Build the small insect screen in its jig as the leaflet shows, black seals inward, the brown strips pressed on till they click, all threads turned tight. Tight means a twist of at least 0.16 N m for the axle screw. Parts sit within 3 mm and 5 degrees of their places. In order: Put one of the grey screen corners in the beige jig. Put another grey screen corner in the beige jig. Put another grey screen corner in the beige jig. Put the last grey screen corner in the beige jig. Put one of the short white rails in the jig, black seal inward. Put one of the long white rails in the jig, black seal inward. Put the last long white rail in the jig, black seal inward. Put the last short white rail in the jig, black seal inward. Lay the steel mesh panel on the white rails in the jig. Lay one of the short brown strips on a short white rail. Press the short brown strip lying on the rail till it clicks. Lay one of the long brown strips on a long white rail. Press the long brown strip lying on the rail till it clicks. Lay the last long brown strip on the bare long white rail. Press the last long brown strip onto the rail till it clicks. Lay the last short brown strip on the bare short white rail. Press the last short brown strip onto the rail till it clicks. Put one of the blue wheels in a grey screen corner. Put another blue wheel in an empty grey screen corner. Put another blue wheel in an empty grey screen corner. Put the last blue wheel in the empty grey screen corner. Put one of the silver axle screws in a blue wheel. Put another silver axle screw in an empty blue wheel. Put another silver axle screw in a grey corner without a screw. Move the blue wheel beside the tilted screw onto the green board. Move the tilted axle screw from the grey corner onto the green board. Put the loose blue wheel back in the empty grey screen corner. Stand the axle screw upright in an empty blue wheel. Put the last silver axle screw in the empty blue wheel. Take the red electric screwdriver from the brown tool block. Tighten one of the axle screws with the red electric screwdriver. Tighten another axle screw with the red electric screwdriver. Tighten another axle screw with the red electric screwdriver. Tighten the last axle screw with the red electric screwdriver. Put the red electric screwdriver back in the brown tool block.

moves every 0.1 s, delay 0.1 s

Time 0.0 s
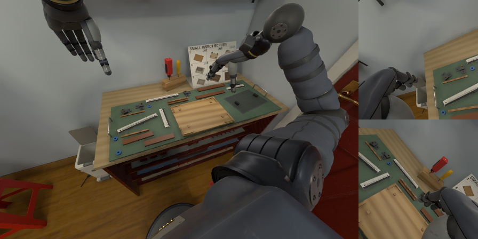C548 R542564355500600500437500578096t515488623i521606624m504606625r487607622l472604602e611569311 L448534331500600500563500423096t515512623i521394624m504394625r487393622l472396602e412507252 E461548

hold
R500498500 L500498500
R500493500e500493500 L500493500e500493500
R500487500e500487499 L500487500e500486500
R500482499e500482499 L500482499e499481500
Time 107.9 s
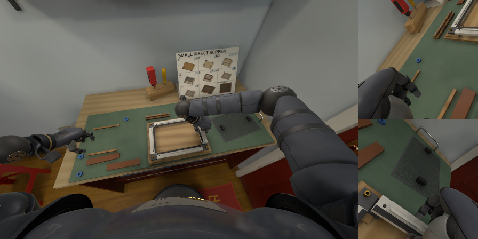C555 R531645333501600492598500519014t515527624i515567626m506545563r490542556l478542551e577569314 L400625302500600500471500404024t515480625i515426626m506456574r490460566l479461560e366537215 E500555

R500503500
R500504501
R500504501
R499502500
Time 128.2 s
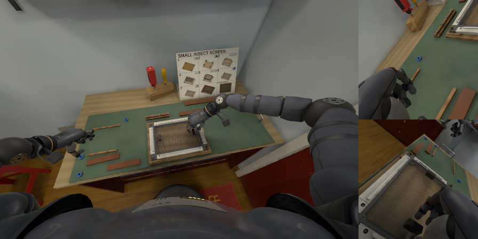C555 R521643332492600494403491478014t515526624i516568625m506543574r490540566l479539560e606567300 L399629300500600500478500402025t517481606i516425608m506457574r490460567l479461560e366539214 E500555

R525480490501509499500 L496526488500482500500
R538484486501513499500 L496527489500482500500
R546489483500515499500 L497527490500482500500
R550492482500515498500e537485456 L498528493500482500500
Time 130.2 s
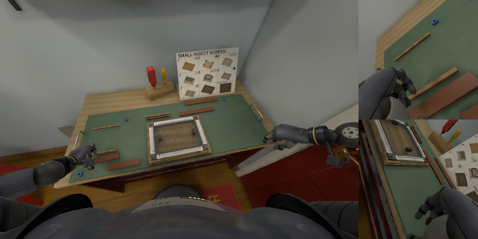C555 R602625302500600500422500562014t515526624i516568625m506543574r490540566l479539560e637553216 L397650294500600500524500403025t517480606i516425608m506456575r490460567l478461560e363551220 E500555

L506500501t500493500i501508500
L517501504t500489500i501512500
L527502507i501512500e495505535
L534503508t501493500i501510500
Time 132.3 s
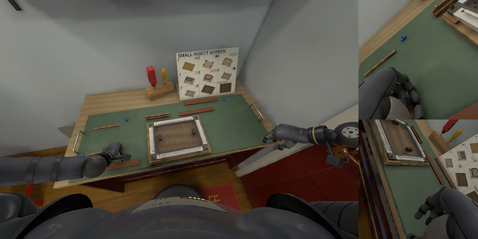C555 R602625302500600500422500562014t515526624i516568625m506543574r490540566l479539560e637553216 L424658301500600500524500403000t518464606i518443608m506456574r490460566l479461560e366564256 E500555

hold
L501500500
hold
hold
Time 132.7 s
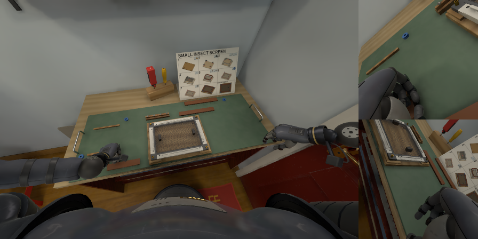C555 R602625302500600500422500562014t515526624i516568625m506543574r490540566l479539560e637553216 L422658300500600500524500403000t518464606i518443608m506456574r490460566l479461560e365563255 E500555

hold
L500490500t500504500i500495500
L498481503t499513502i498487500
L489479516t499514501i498486500
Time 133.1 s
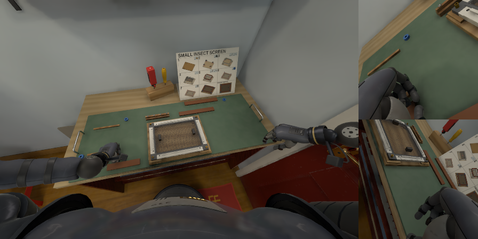C555 R602625302500600500422500562014t515526624i516568625m506543574r490540566l479539560e637553216 L422654301500600500524500403007t518468607i518437608m506456574r490460566l479461560e364561252 E500555

L478481531t499511501
L472482537t499505499
L471483538
L468488536t500500499
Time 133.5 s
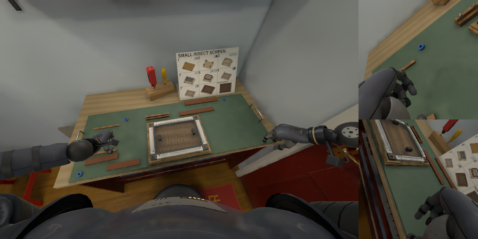C555 R602625302500600500422500562014t515526624i516568625m506543574r490540566l479539560e637553216 L413647313500600499524499403022t517479607i517428608m506456574r490460566l479461560e363557248 E500555

L465493533
L463495532
L464495528
L473498506
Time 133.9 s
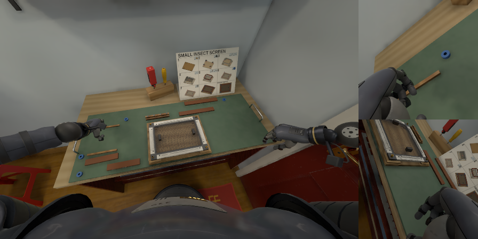C555 R602625302500600500422500562014t515526624i516568625m506543574r490540566l479539560e637553216 L397643328500600499524499403022t517478606i517428608m506456574r490460566l479461560e363555246 E500555

L483500482501499501500
L490501462
L496503453
Re499500500 L502507451e501494462
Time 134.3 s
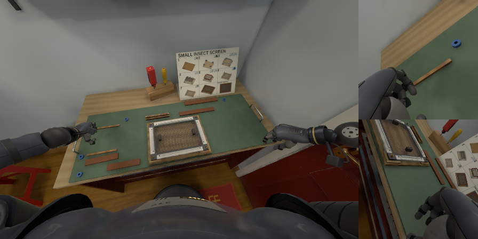C555 R602625302500600500422500562014t515526624i516568625m506543574r490540566l479539560e637553217 L390644316500600500525500403022t517478606i517428608m506456574r490460566l479461560e362552233 E500555

L507511453
L510513454
L511513457
L507508473
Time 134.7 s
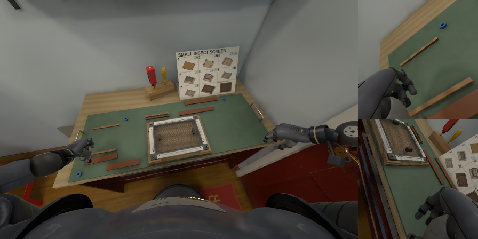C555 R602624302500600500422500562014t515526624i516568625m506543574r490540566l479539560e637552216 L394647298500600500525501403022t517478606i517428608m506456574r490460566l479461560e363549223 E500555

hold
hold
hold
L500500500
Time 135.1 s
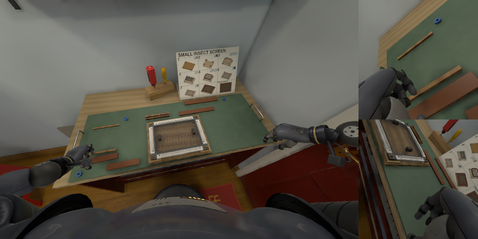C555 R602624302500600500422500562014t515526624i516568625m506543574r490540566l479539560e637552216 L395649294500600500525500403022t517478606i517428608m506456574r490460566l479461560e364548220 E500555

hold
L500500499
hold
hold
hold
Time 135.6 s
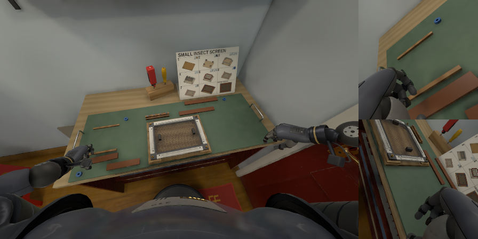C555 R602624302500600500422500562014t515526624i516568625m506543574r490540566l479539560e637552216 L395649293500600500525500403022t517478606i517428608m506456574r490460566l479461560e364548220 E500555

L497487499500501500500
L494478498
L491492496
L489512496500501500500
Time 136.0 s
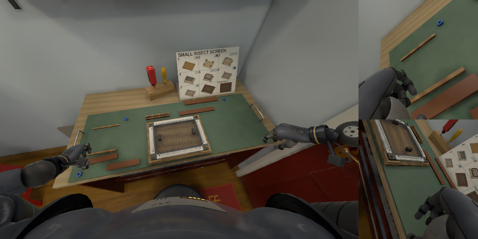C555 R602624302500600500422500562014t515526624i516568625m506543574r490540566l479539560e637552216 L393643293500600500524500403022t517478606i517428608m506456574r490460566l479461560e365545215 E500555

L491521498
L496522500
L500519501e495506517
L501514500e497504517
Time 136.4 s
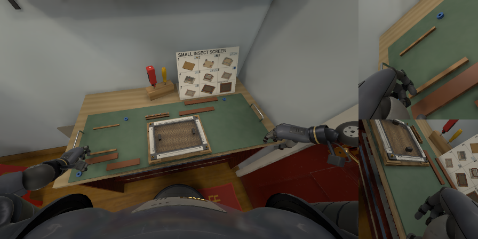C555 R602624302500600500422500562014t515526624i516568625m506543574r490540566l479539560e638551216 L390652292500600500523500403022t517478606i517428608m506456574r490460566l479461560e364548220 E500555

L500511500500500500500e498502514
L500509500
hold
L500501500
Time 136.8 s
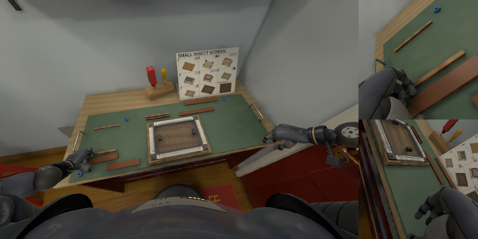C555 R602625302500600500422500562014t515526624i516568625m506543574r490540566l479539560e637552217 L390657292500600500523500403022t517478606i517428608m506456574r490460566l479461560e363550224 E500555

hold
hold
Lt501495500i501505500
hold
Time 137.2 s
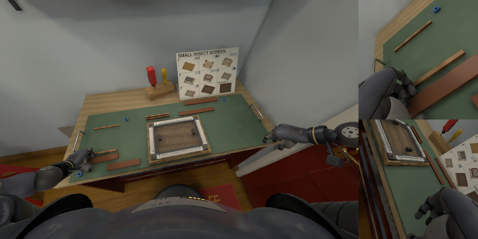C555 R602625302500600500422500562014t515526624i516568625m506543574r490540566l479539560e637552217 L390657292500600500523500403020t517478606i517429608m506456574r490460566l479461560e363550224 E500555

Lt500496500i500505500
Lt500498500i500505500
Lt499502500i500501500
Lt500501499i501502499m500500499r500500499l500500499
Lt500498499i501503498m500500497r500500497l500500497
Li500505498
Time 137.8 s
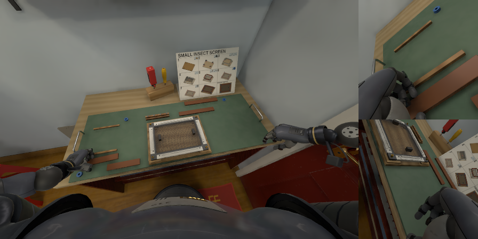C555 R602625302500600500422500562014t515526624i516568625m506543574r490540566l479539560e637552217 L390657292500600500523500403016t517475606i517433607m506456574r490460566l479461559e363550224 E500555

Li500504499m500500497r500500497l501500497
Lt500497499m500500497r500500497
L500500497t501496499i501505499m500500497l500499498
L501499494i501506499m500500497r500499497l500499498
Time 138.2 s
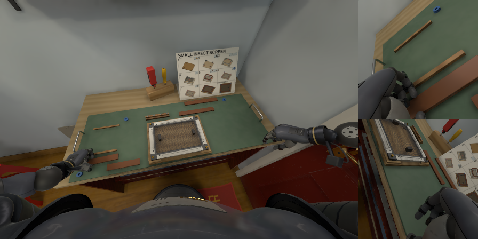C555 R602625302500600500422500562014t515526624i516568625m506543574r490540566l479539560e637552217 L390657292500600500523500403014t517474606i517433607m506456569r490460562l479461556e363550224 E500555

L501499494t500495498i501507498m500500497l500500498
L501500497t500494498i501508498m500500497r500499497l500499498e501497503
Le500499506
L500501501m500499497r500499498l500499498
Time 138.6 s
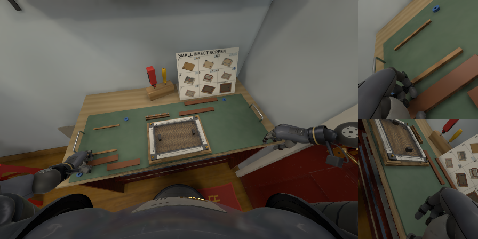C555 R602625302500600500422500562014t515526624i516568625m506543574r490540566l479539560e638552217 L391657290500600500523500403014t518474607i517434608m506456566r490459559l478459553e363549224 E500555

hold
L500501500
Li501507497r499499499l500499499
Lt500497499i501504499r500499499
Lt500501500i500501500r500500501l500500501
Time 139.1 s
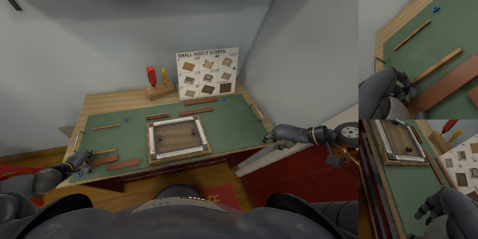C555 R602625302500600500422500562014t515526624i516568625m506543574r490540566l479539560e637552217 L391657290500600500523500403015t518474607i517434608m506455563r490458556l478458551e363549224 E500555

Lt500502500i500499500r500501501l500501501
Lt500503500i500497500
Lt499504500i499495500
Lt499504500i499494500m500501503r500500502l501500501
Lt499502500i499496500m500500506r500502503l501502503
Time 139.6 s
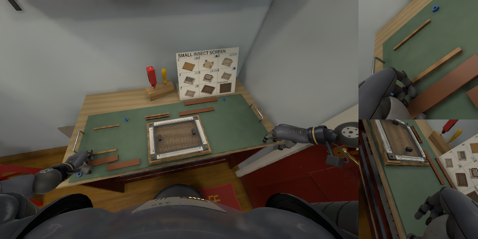C555 R602625302500600500422500562014t515526624i516568625m506543574r490540566l479539560e638552217 L391657290500600500523500403022t517479607i517429608m506456564r490459558l478459552e363549224 E500555

Lm500500506r500501506l500501502
L500496500i500500499m500500506l501502503
L500488500m500501505l501502503
L505484502t500499500r500500502l501501503
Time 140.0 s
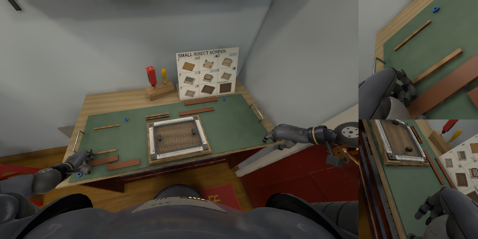C555 R602625302500600500422500562014t515526624i516568625m506543574r490540566l479539560e638552217 L391655290500600500523500403023t516479607i517427608m506456572r490460564l479461556e363548222 E500555

L515484504m500500502r500500502
L515488505l500500501
L508495503m500500501l500500501
hold
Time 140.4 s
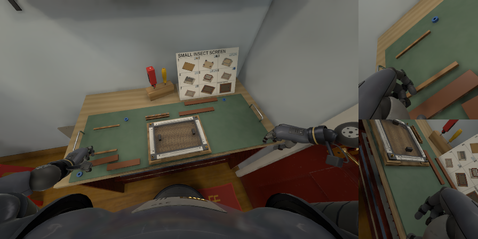C555 R602625302500600500422500562014t515526624i516568625m506543574r490540566l479539560e637552217 L395650292500600500523500403022t516479607i517427607m506456574r490460566l479462558e363547222 E500555

Ll500499501
hold
hold
hold
L500500502
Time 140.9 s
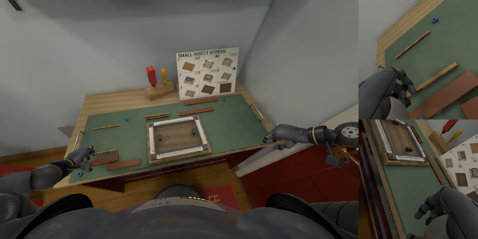C555 R602625302500600500422500562014t515526624i516568625m506543574r490540566l479539560e637552217 L395650292500600500523500403022t516478607i517427607m506457574r490460566l479461559e363547222 E500555

hold
hold
hold
L501508498500498500500t500502499i500498500
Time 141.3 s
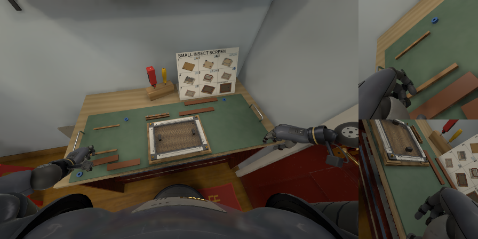C555 R602625302500600500422500562014t515526624i516568625m506543574r490540566l479539560e638552217 L396650292500600500523500403022t516478607i517427607m506457574r490460566l479461559e363547222 E500555

L501515497500497500500
L501516498t500502500
L500513499
L500509500
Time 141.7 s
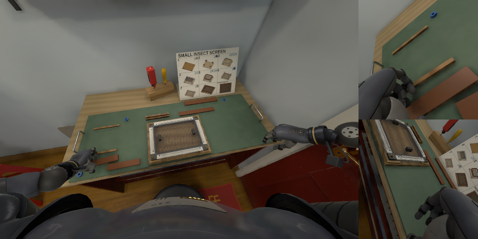C555 R602625302500600500422500562014t515526624i516568625m506543574r490540566l479539560e638552217 L396656291500600500526500403024t516480606i517425607m506457574r490460566l479461559e363550228 E500555

L500506499
hold
L500501500
hold
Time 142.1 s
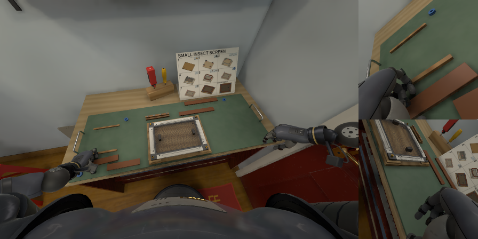C555 R602625302500600500422500562014t515526624i516568625m506543574r490540566l479539560e637552217 L396658291500600500526500403025t516480606i516425607m506457574r490460566l479461559e362551229 E500555

hold
Lt500496500i500504501
hold
Li500505500
Li501505500
Lt501498500i501505500
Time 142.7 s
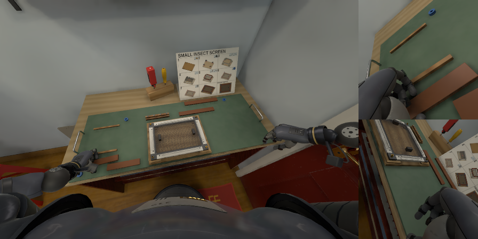C555 R602625302500600500422500562014t515526624i516568625m506543574r490540566l479539560e637552217 L396658291500600500526500403019t516477607i517430608m506457574r490460566l479461559e362551229 E500555

Lt501498500i501505500
Lt501497500i501505500
Lt500500499i500502499
Lt499497498i500503498m500500498r500500498l500500499
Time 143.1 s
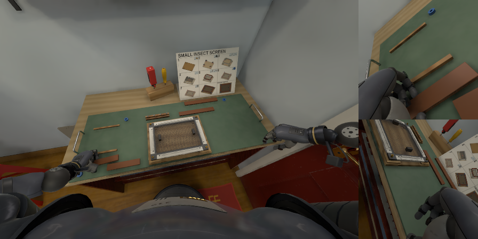C555 R602625302500600500422500562014t515526624i516568625m506543574r490540566l479539560e637552217 L396658291500600500525500403016t517476607i518434608m506457574r490460566l479461559e362551229 E500555

Lt500495498i501505497m500500497r500500497l501500497
Lm500500497
Lt500494498i501507497m500500497r500500497l501499497
L500498500m500500497r500500497
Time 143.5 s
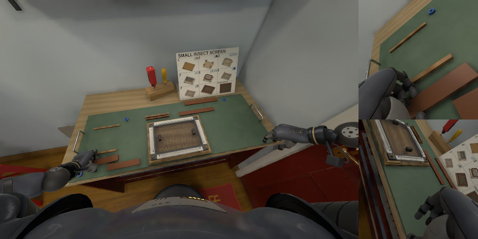C555 R602625302500600500422500562014t515526624i516568625m506543574r490540566l479539560e638552217 L396658291500600500526500403014t517474606i518434608m506457571r490460563l479461556e362551229 E500555

L500491500m500500497l500500498
L500483501m500500497r500500497l500500498
L502475505500503500500
L504470512500507500500m500500497r500499497l500499498
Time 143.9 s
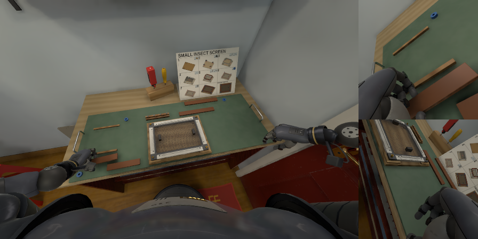C555 R602625302500600500422500562014t515526624i516568625m506543574r490540566l479539560e638552217 L396651292500600500524500403014t517474607i517433608m506456567r490460559l479460553e363548224 E500555

L514472523500511500500
L524479533499514500500m500500497l500499498
L530487538499515500500m500499498r499499499
L533493539500515500500
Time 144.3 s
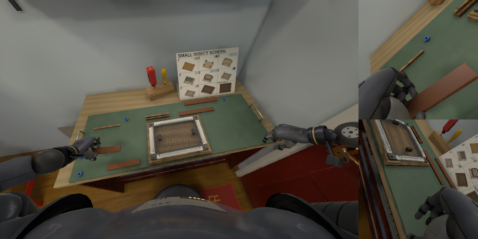C555 R602625302500600500422500562014t515526624i516568625m506543574r490540566l479539560e638552217 L405642305500600499505499400014t517474607i517433608m506456564r490459557l478459551e362549230 E500555

L536497538500515500500
L539498535500516500500m500499499r500498499l500499500
L540499533500516500500
L540500531500515500500
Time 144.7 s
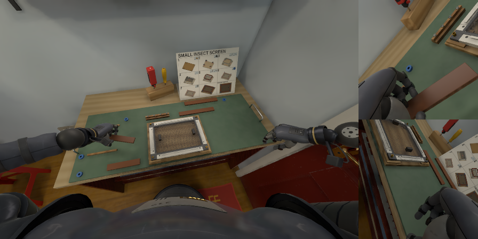C555 R602625302500600500422500562014t515526624i516568625m506543574r490540566l479539560e638552217 L422641321499600499481499402015t517474607i517433608m506455563r490457556l478458551e363558248 E500555

L542500529500515500500
L543499527500516500500
L543499524500516500500e517508543
Re500503498 L544500522500516500500e520506543
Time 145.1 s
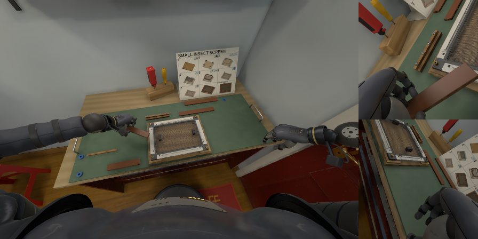C555 R602625302500600500422500562014t515526624i516568625m506543574r490540566l479539560e638552217 L438641332499600498460498408015t517474607i517433608m506455563r490457556l478458551e368563263 E500555

L546500520500516500500e523506542
L547500517500515500500
L548499515500515500500
L548499512500516500500
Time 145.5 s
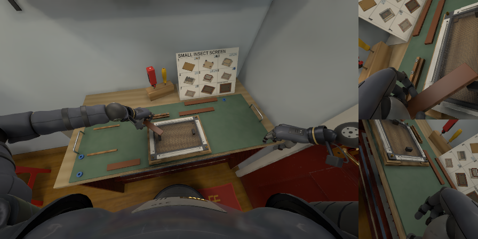C555 R602625302500600500422500562014t515526624i516568625m506543574r490540566l479539560e637553216 L462641341498600498437497422015t517474607i517433608m506455563r490457556l478458551e381566286 E500555

L549499510500516500500
L550500507500515500500e535500534
L551500505500515500500
L552499503500515500500
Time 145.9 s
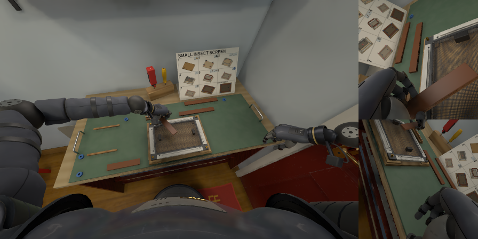C555 R602625302500600500422500562014t515526624i516568625m506543574r490540566l479539560e637552216 L481641344497600498422497437015t517474607i517433608m506455563r490457556l478458551e392567297 E500555

L553499500500515500500
L552500499500515500500
L551500497500515500500e543500520
L551500495500514500500e544500517
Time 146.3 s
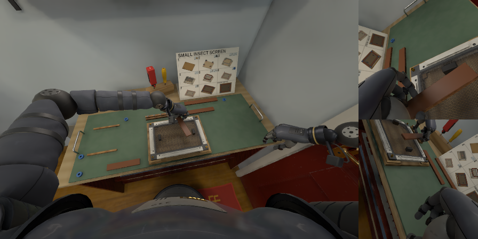C555 R602625302500600500422500562014t515526624i516568625m506543574r490540566l479539560e637553216 L507641344496600499409496460015t517474607i517433608m506455563r490457556l478458551e415568311 E500555

L551502492501513500500e544504513
L547505490501513500500
L534511491500510500500
L520516493500507500500
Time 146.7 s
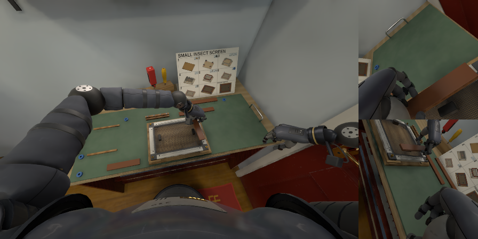C555 R602626302500600500422500562014t515526624i516568625m506543574r490540566l479539560e637553216 L526644341495600500403495477015t517474607i517433608m506455563r490457556l478458551e432571315 E500555

L508511496
hold
L499500500500500500500
hold
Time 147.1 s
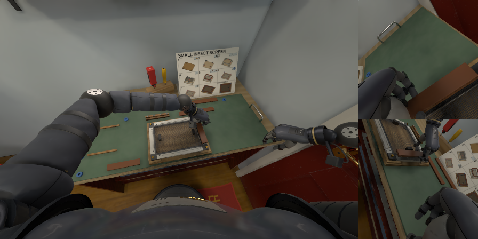C555 R602625302500600500422500562014t515526624i516568625m506543574r490540566l479539560e638553216 L529646340495600500402495480015t517474607i517433608m506455563r490457556l478458551e435573315 E500555

hold
L500504500501501499500
L499507500
L499507500501501499500
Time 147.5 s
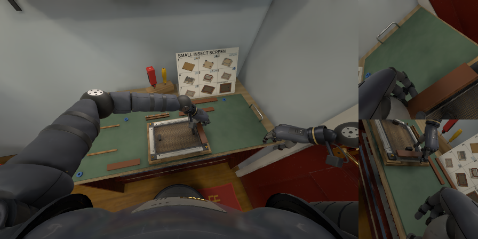C555 R602625302500600500422500562014t515526624i516568625m506543574r490540566l479539560e637553216 L529648340496600501402496481015t517474607i517433608m506455563r490457556l478458551e435573315 E500555

L500504500
L502502500501500500500
L504501501
L502501501
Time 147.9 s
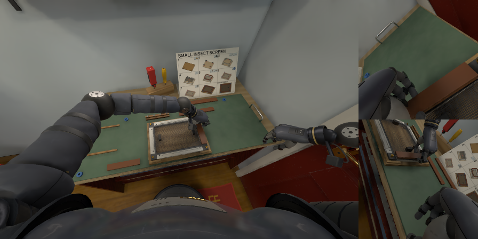C555 R602625302500600500422500562014t515526624i516568625m506543574r490540566l479539560e637553216 L530649340496600502402497482015t517474607i517433608m506455563r490457556l478458551e435575314 E500555

L498501501
L496501501499500500500
L497502501497500499500
L501502502497500499500
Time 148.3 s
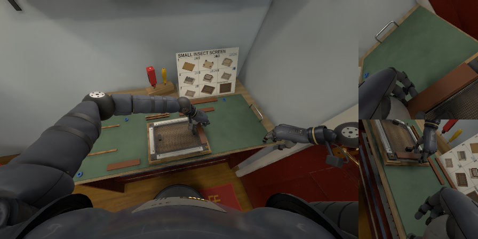C555 R602625302500600500422500562014t515526624i516568625m506543574r490540566l479539560e637553216 L529650340497600500402497482015t517474606i517433608m506455563r490457556l478458551e435576314 E500555

L503502501498500500500
L501501500498500500500
L498501499
L499501499498500500500
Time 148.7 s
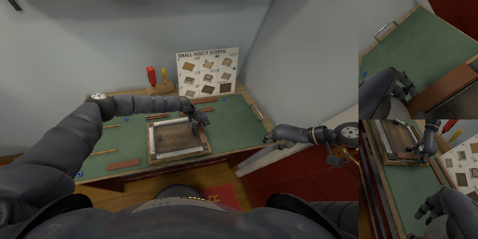C555 R602625302500600500422500562014t515526624i516568625m506543574r490540566l479539560e637553216 L529651340497600497402496482015t517474607i517433608m506455563r490457556l478458551e436577314 E500555

L501501499
hold
L500500500
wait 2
Lt500497499i501504499
Lt499500500i500501500
